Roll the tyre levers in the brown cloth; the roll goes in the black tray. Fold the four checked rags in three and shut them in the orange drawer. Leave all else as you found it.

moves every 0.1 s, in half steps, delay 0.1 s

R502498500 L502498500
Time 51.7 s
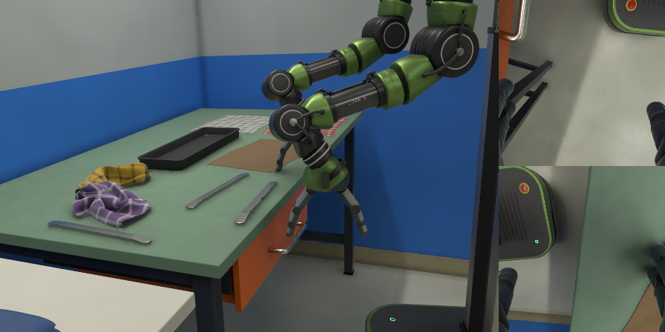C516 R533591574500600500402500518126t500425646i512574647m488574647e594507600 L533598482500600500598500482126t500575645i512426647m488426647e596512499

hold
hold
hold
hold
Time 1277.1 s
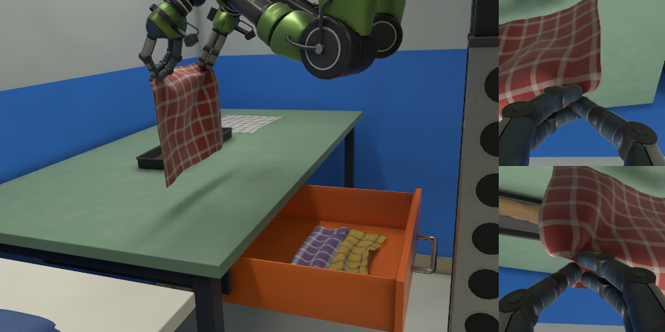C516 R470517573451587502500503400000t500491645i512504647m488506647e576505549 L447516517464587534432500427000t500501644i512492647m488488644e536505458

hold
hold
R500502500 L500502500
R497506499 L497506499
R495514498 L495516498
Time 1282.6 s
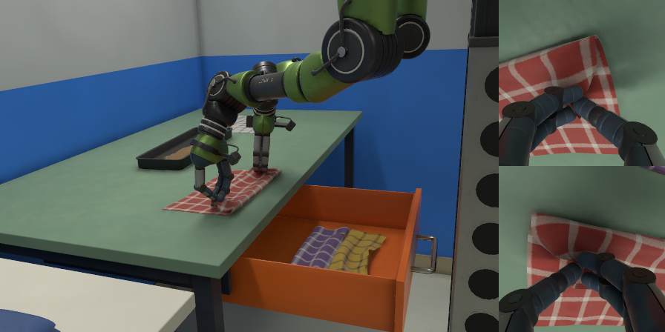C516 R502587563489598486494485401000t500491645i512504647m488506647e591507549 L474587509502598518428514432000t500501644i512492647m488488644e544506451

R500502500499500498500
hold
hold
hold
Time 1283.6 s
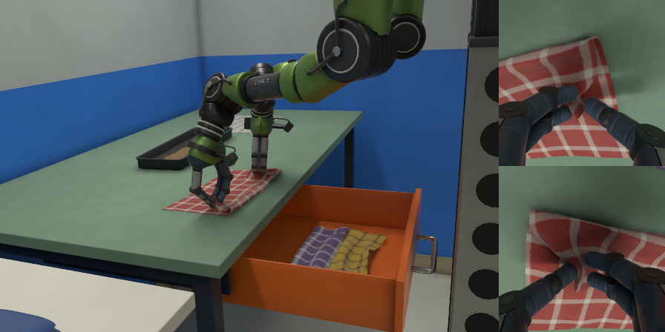C516 R501588563490598486494485401016t500483645i512515646m488516646e589507549 L473588509503598517428514432016t500516645i512484646m488481646e542506452

Ri500506500m500506500 Li500494500
Rt500499500m500501500 Lt500502500
R503498501
hold
R501498502 L499498498
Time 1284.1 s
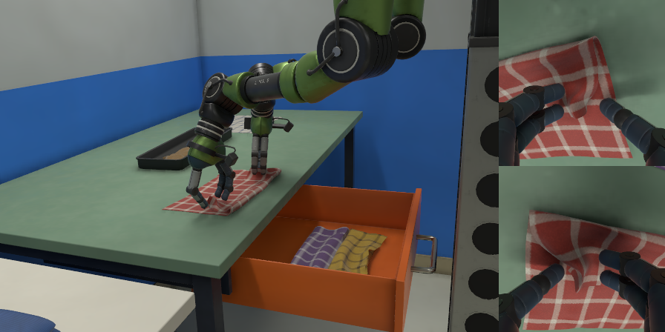C516 R501588563490598486494485401034t500474646i512525646m488525647e589507549 L473588509503598517428514432034t500526645i512475646m488475646e542506452

R501498502
R501498502 L498498496
R502498504 L498498496
hold
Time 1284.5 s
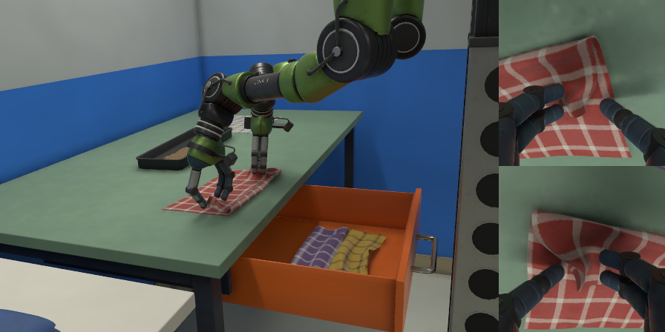C516 R501587564490598486494485401034t500474646i512525646m488525647e589507549 L473587509503598517428514432034t500526645i512475646m488475646e542506452

R502496504 L498498496
hold
hold
R503498501 L501498497
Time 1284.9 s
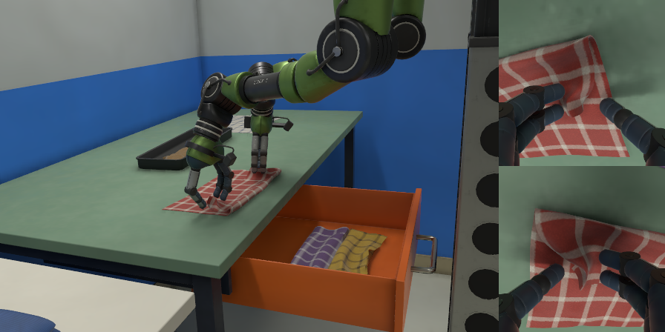C516 R501587564490598485494485401034t500474646i512525646m488525647e589507549 L472587508503598517428514432034t500526645i512475646m488475646e542506452

hold
hold
L502498499
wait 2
R498494501 L498492501
R493486503 L493486503
R485472506 L485472506
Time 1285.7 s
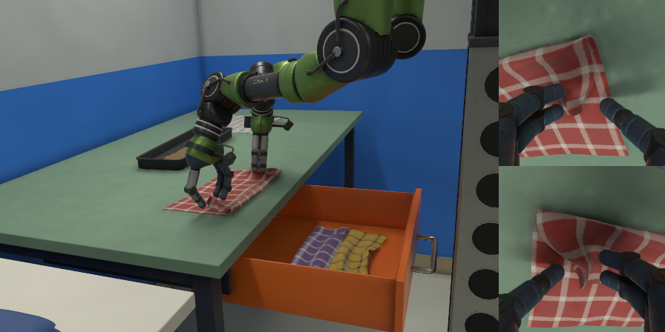C516 R501587564490598486494485401034t500474646i512525646m488525647e589507549 L472587508503598517428514432034t500526645i512475646m488475646e542506452

R478460510 L478462510
R472452510 L472452512
R472452510 L471450513
R476460510 L476458510
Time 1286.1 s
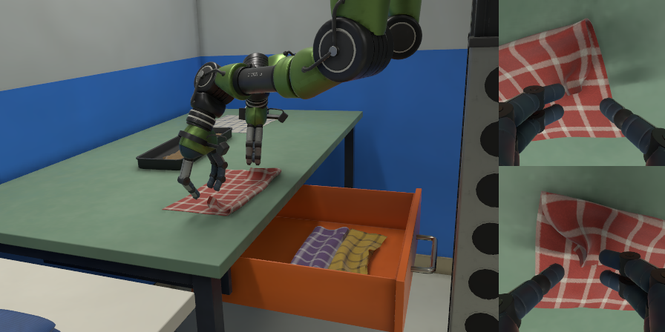C516 R497581566490598485494485401034t500474646i512525646m488525647e587506549 L468581510503598517428514432034t500526645i512475646m488475646e541506454

R483470507 L483470505
R491482504 L492482501
hold
L500496500
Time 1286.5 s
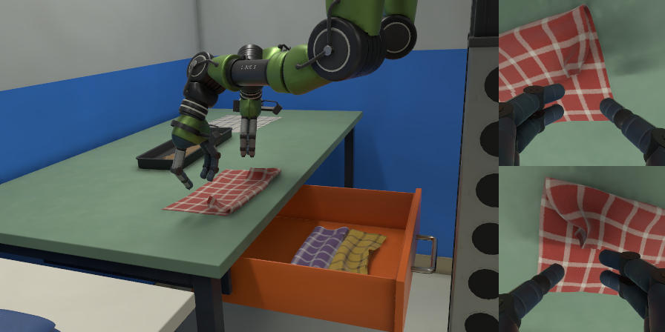C516 R494576567490598485494485401034t500474646i512525646m488525647e584506549 L465576511503598517428514432034t500526645i512475646m488475646e539506455

hold
R502498499
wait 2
R504502498t500504500i500497500m500496500 L504500500t500497500i500504500m500504500
R503504497502500499500t500505500i500496500m500495500 L507504501498498501500t500496500
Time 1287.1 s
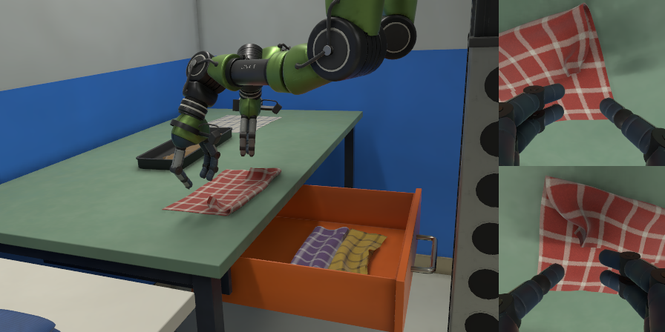C516 R494576567490598486494485401034t500474646i512525646m488525647e584506549 L465576511503598517428514432034t500526645i512475646m488475646e539506455

R505510496505500496500t500505500m500495500 L511510504494496501500t500496500i500504500m500505500
R504516494508500494500t500504500i500496500m500496500 L513516505490494502500t500496500i500504500m500505500
R506522493510498493500t500501500i500500501m500499500 L517520508487492501500t500499500i500501500m500501500
R508526492512498493500t500506498i500497499m500496499 L521524508486490502500t500494499i500504499m500504499
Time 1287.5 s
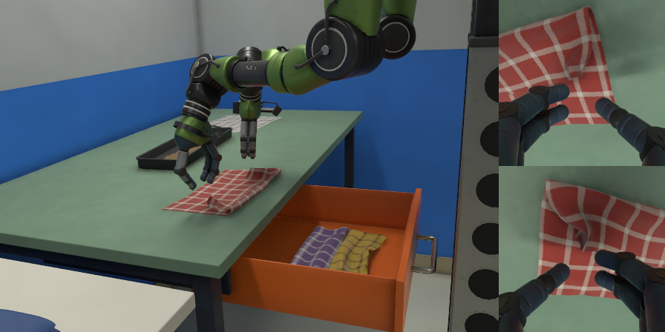C516 R495578567492599488493488401023t500480646i512521646m488519647e583506549 L466578512502599514430512430024t500521645i512480646m488481646e538506456

R509528492512498493500t500501500i500497500m500499500 L524528509486488502500t500498500i500502500m500501500
R509528492514498492500t500503499i500497499m500498499 L522528510486488502500t500496499i500504499m500504499
R509528490512498493500t500506498i500495499m500495499 L522528510486488502500t500501501i500500501m500500501
R508528488512498493500t500499501i500500501m500500501 L521528508486490502500t500496499i500502499m500503499
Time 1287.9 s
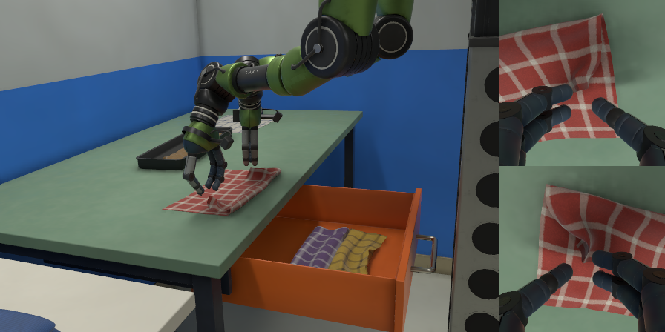C516 R496583566497600495494495400018t500483645i512518646m488517646e581506549 L470582513501600506434505425018t500518645i512483646m488483646e536505460

R507530486508500494500i500501501 L518528507490492502500t500501501i500499501m500499501
R505528482m500503501 L515528504
R507526482 L511524504
R502498499t500499500 L502498499m500499500
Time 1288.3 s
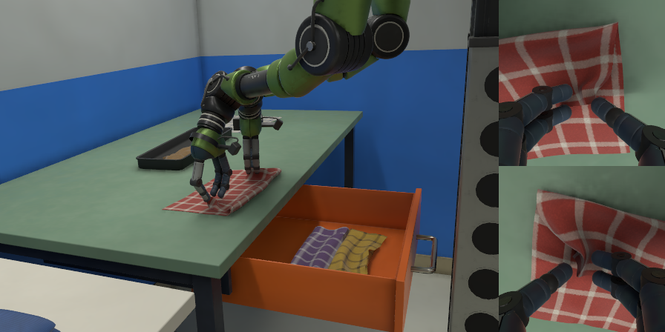C516 R497587564500600500494500400019t500482646i512518647m488518647e579506548 L472587514500600500438500422019t500518645i512482647m488483647e535504463

hold
hold
hold
hold
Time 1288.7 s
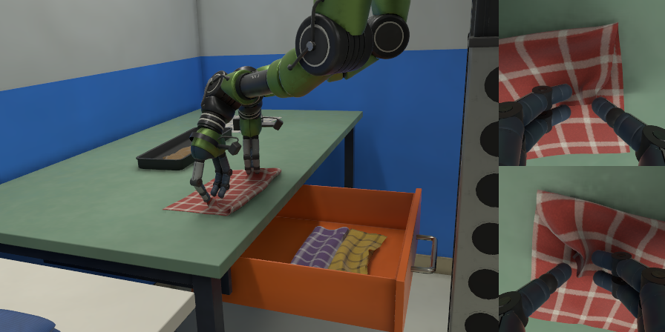C516 R497587564500600500494500400020t500481646i512518647m488518647e579506548 L472587514500600500438500422020t500519646i512482647m488482647e535504463

hold
R502500499 L502500499
R502502499 L502502499
R502504499
L502502499
R501502497
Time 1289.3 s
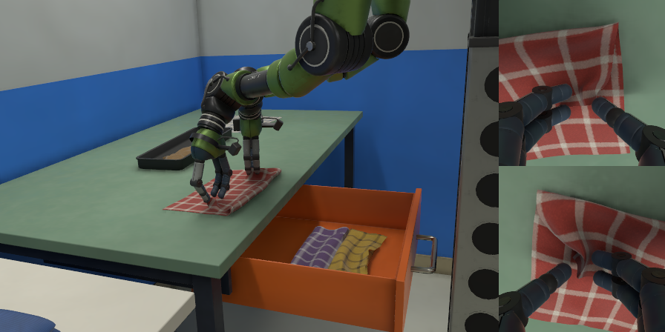C516 R497587564500600500494500400020t500481646i512518647m488518647e578506548 L472587514500600500438500422020t500519646i512482647m488482647e535504463

hold
R502500499
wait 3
R502500499500498500500 L502500499500502500500
R502500499498496501500 L502500499502506499500
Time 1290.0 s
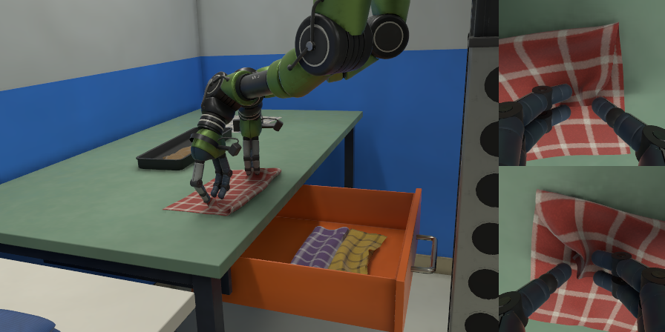C516 R497588564500600500495500400020t500481646i512518647m488518647e578506548 L472587514500600500438500422020t500519646i512482647m488482647e534504463

R503500497497490499500 L504500498501512497500
R505500496496488500500 L504500498503516497500
R507500495496484500500 L504500498503520497500
R507502497494482501500 L504502498505522496500
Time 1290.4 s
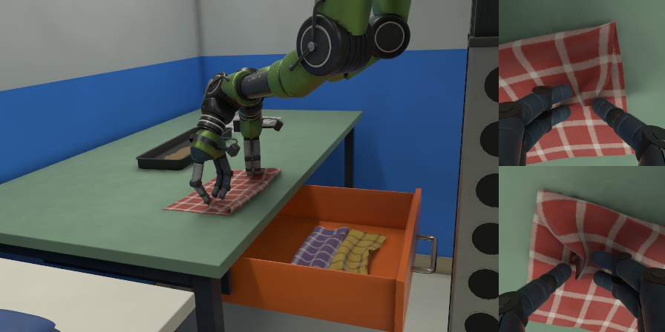C516 R497588564500600498500498400020t500481646i512518647m488518647e579506548 L473588514501600501433502426020t500519646i512482647m488482647e535505463

R507502497494482501500 L504502498505524496500
R507504495494482501500 L506504498505522496500
R506506493 L506508499503516497500
R505510491498492501500 L505510502504510498500
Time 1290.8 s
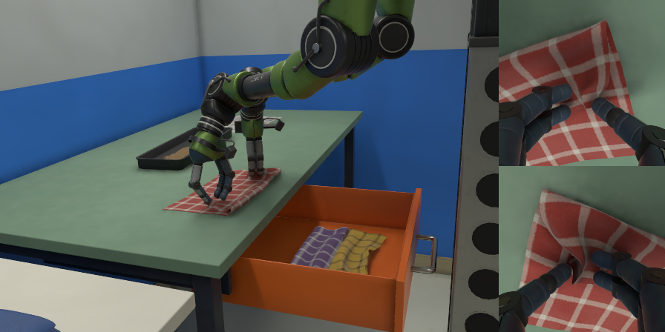C516 R498588563501600495510495401020t500481646i512518647m488518647e582506549 L473588514504600503424505435020t500519646i512482647m488482647e536505460

R502510490 L505510502
R503508492 L504508500
R502504495
L502502499
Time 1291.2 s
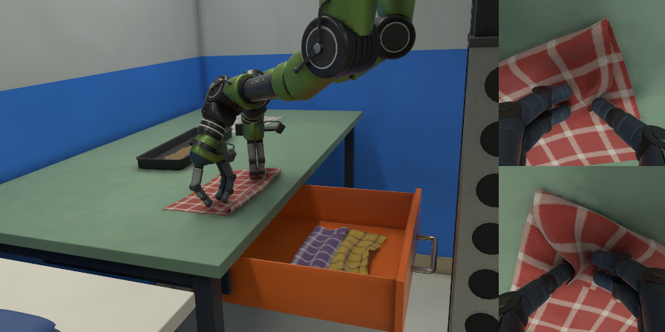C516 R498590562501600494512494401020t500481646i512518647m488518647e582506549 L474590515505600504422506438020t500519646i512482647m488482647e537505460

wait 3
R502500499
R502502499 L502500499
hold
R502504499 L502502499t500501500
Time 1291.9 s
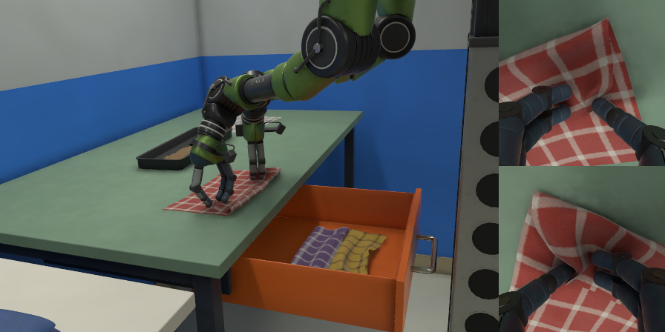C516 R498591562501600494512494401020t500481646i512518647m488518647e582506548 L474590515505600504422506438020t500519646i512482647m488482647e537505460

hold
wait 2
R502502499t500490500i500508500m500508500 L500500500498500501500t500510500i500492500m500492500
R501502502t500479500i500517500m500516500 L499500498t500515500i500489500m500489500
R500502504t500474499i500518500m500518500 L497500497497500503500t500516500
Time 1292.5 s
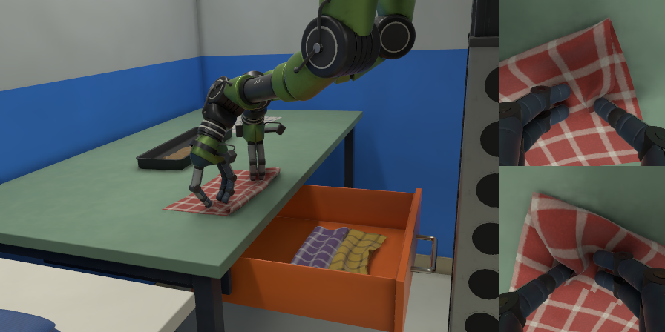C516 R498591562501600495512495401027t500478645i512522647m488522647e582506548 L474590515504600504422506438027t500523645i512478647m488478647e537505460

R501502508502500499500t500475499i500513500 L495502493497500503500t500512500
R502502510t500481499 L495502493497500503500t500508500
R502502510503500501500t500487499 L495500493495500504500
R502502510503500501500t500494500 L496498495t500497500i500504499m500503499
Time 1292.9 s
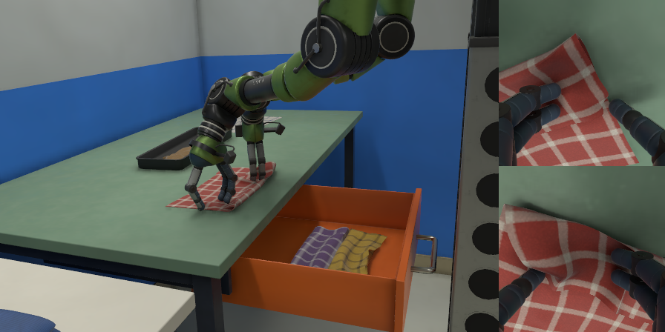C516 R498591563501600495512495401067t500453644i512537647m488537647e582506549 L473591514503600502422504438048t500537645i512471647m488471647e536505461

R501502508t500505501i500496500m500496500 L496500495495500504500t500488498i500509498m500508498
R501502508503500501500t500516501i500490499m500490499 L496500495497500503500t500496500i500499500m500499500
R501502508t500524498i500485497m500485497 Lt500499500i500501500m500501500
R501502508503500501500t500523497i500485497m500485497 L499500498t500501501i500495501m500496501
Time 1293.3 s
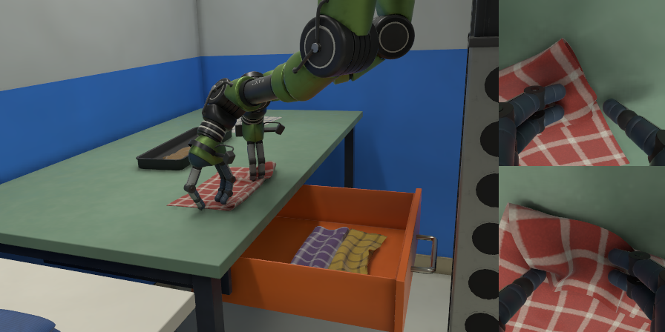C516 R498591564500600497512497401055t500459645i512531646m488531646e582506549 L472591513501600500422501438038t500530644i512475646m488474646e536505461

R501502508t500514498 L502502499i500496501
R501500508504500498500t500505500i500494500m500494500 L502502499i500496501
R501502508t500500501i500496501m500497501 Li500496501m500498501
R501502506t500498501i500498501m500499501 Lm500498500
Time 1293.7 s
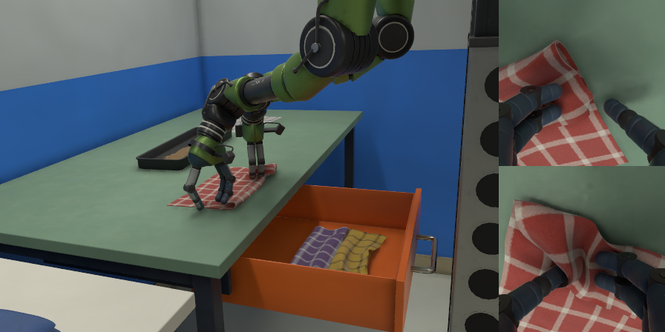C516 R498591566501600499512498401026t500477643i512521645m488518645e581506549 L472591513501600500422500437042t500531645i512472647m488472646e536505461

R502504504503500501500t500498502i500498501m500500501 Lm500498500
Rt500497502 Li500498500m500498500
Ri500499501m500501501
Rm500500501
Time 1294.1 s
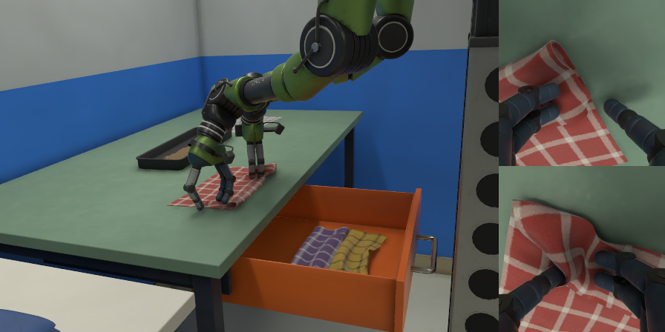C516 R498591566500600499512499401027t500475645i512521646m488518645e581506549 L472591513501600500422501437043t500531645i512470647m488471646e536505461

R503506501500500500500
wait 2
R503500501m500501501 L501496497i500500501
R502492504 L501488497
R501478506500502500500 L497474497m500500501
R497464508499504503500 L492460497503498501500i500501499m500501500
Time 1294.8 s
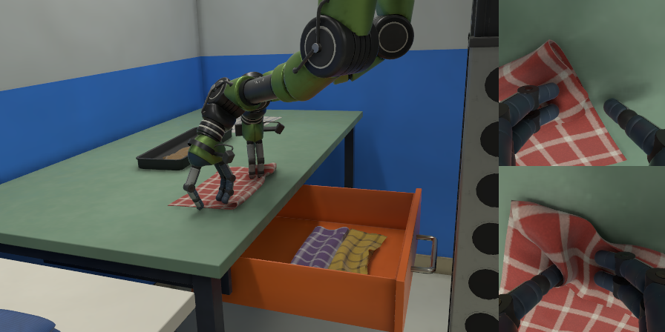C516 R498591566500600499512499401029t500474645i512521646m488519647e581506549 L472590513501600500422500437044t500531645i512469647m488470647e536505461

R489454509496508506500i500499500 L482454499507494501500i500501499
R481452512494512507500t500495500i500511500m500511500 L472454501509490500500
R474456516492516508500t500487500i500518500m500519500 L467458504511488500500
R470460517492516508500 L464464507511490500500
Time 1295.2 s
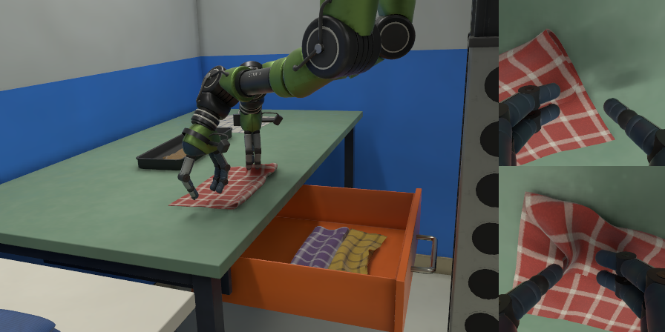C516 R496584568497600497507497400037t500471645i512525646m488525647e582506549 L468583513500600503424502435043t500531645i512471646m488471647e537505459

R473470514493514505500 L467472505509492500500
R481478511495510504500i500504500 L476480504507494501500
R491486504m500501500 L487486501
hold
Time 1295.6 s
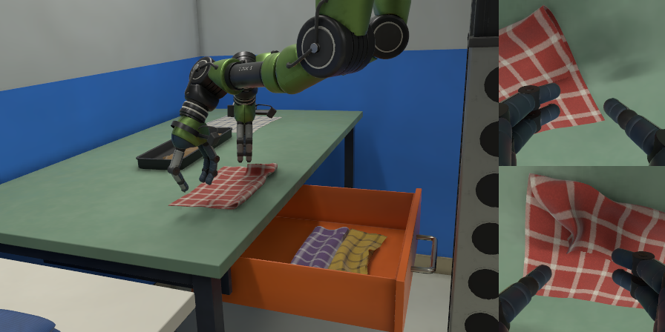C516 R491579571494600493500493400060t500461645i512538646m488538647e579506550 L463578514500600509427506431043t500531645i512471646m488471647e535505460

hold
hold
hold
hold
R502500499 L505500502
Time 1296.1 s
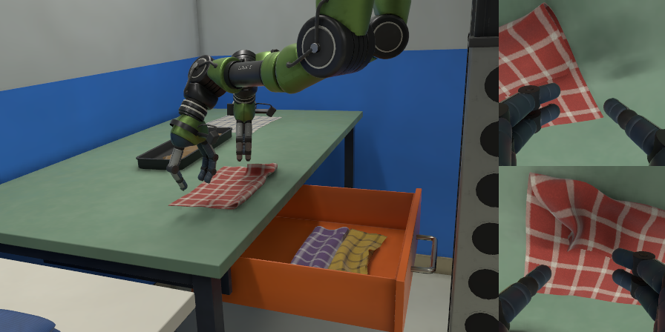C516 R491579571494600493499493400060t500461645i512538646m488538647e579506550 L463578514500600509428506431043t500531645i512471646m488471647e535505460

R504502498497500499500 L510502502501500497500
R507504497 L518502505502500495500
R511506495495500498500 L525504507502500495500
R513506494494500496500 L530506509501500493500
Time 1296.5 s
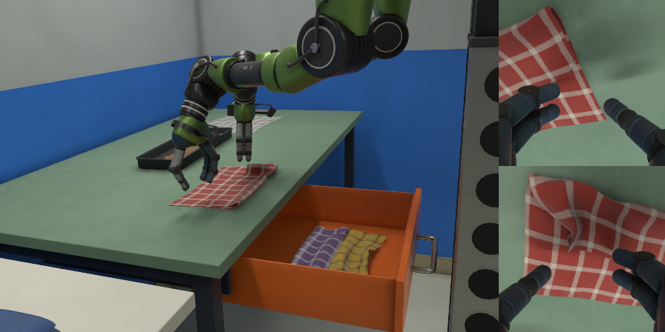C516 R492579570494600492499492400060t500461645i512538646m488538647e579506550 L464578515501600509428507431043t500531645i512471646m488471647e535505460

R514508496494500496500 L533506510503500492500
R514508496494500496500 L533506512503500492500
R513510494494498496500 L533506512503500492500
R515508494492498497500 L533506512502500490500
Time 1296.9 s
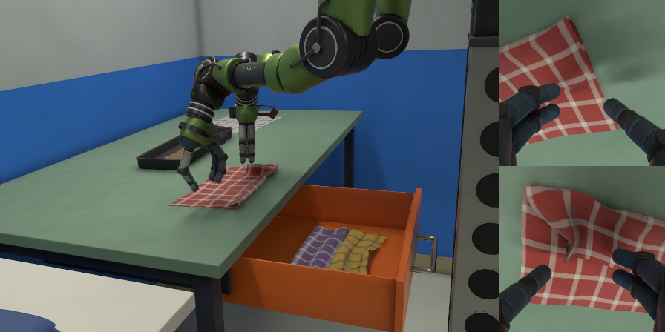C516 R494581570496599489499489401060t500461645i512538646m488538647e580506550 L469579517505599511428511431043t500531645i512471646m488471647e536505460

R515508494494500496500 L533506510502500490500
R515508494494500496500 L533508510502500490500
R513510494494500496500 L533508510503500492500
R510514493 L528512510501500493500
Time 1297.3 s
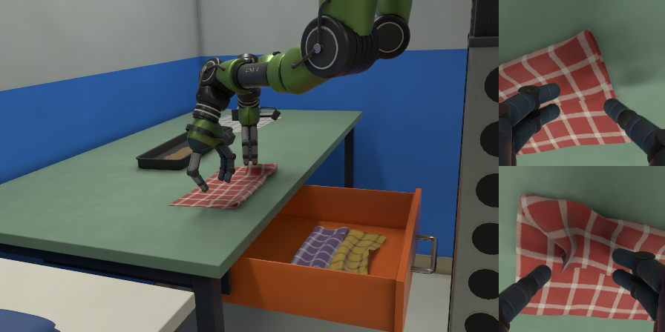C516 R496582569499599485499485401060t500461645i512538646m488538647e580506550 L475581519510599512429516432043t500531645i512471646m488471647e537505460

R507518491495500498500 L523516507502500495500
R502520484 L515520504
R497518477 L507522501
R494512472 L504520498
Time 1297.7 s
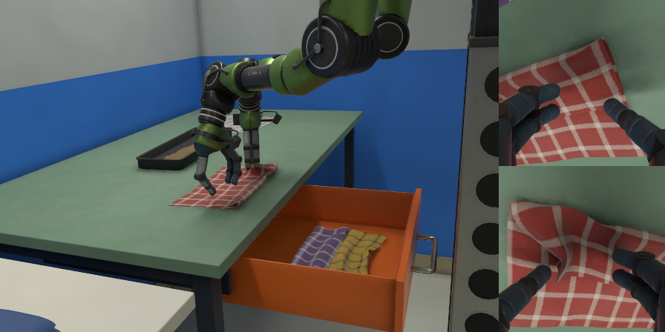C516 R497585567500598483499483402060t500461645i512538646m488538647e580506550 L478584520513598513429518432043t500531645i512471646m488471647e537505460

R491508469 L501518497
R495510474 L502516499
R496516482 L502518499
R500518491 L502516499
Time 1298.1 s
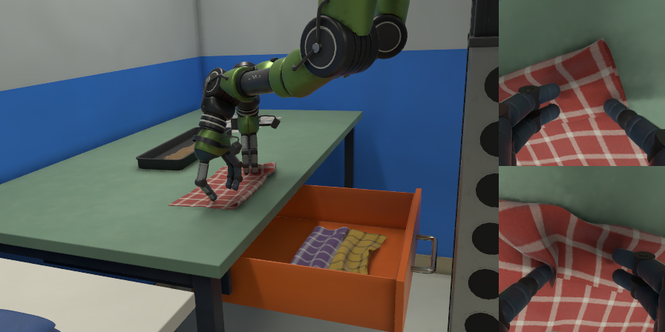C516 R495587563500598483499483402060t500461645i512538646m488538647e578506550 L478587520513598513429519432043t500531645i512471646m488471647e536505460

R500516496 L502514499
hold
hold
hold
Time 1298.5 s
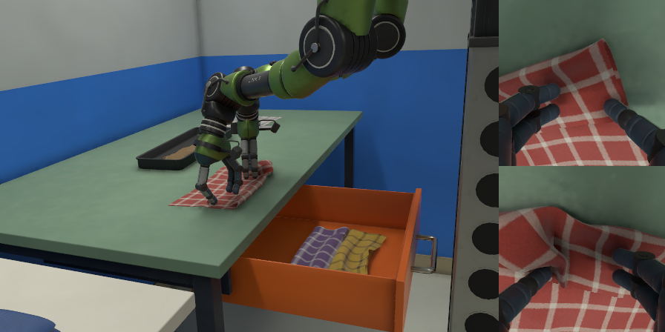C516 R495589562500598483499483402060t500461645i512538646m488538647e577506549 L478589520513598513429518432043t500530645i512471646m488471647e536505461

hold
hold
Rt500500501 Lt500499501
R502502499
L502502499
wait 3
R501502502 Lt500501500
R503502507
R503502512t500499500
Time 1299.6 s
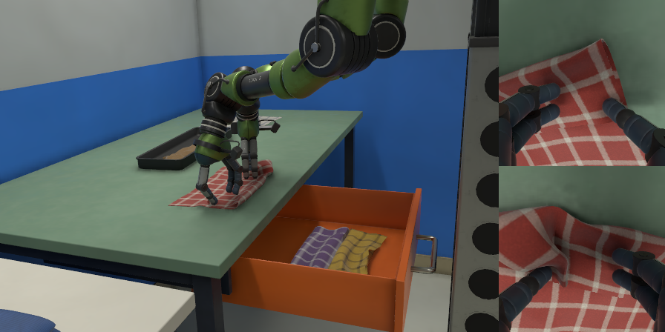C516 R495589562500599483499483401058t500462646i512538646m488538647e577506549 L478589520513598513429518432042t500529646i512471646m488471647e536505461

R505502515 Lt500501500
R505502517
R505504517t500497500
R505504517t500496500
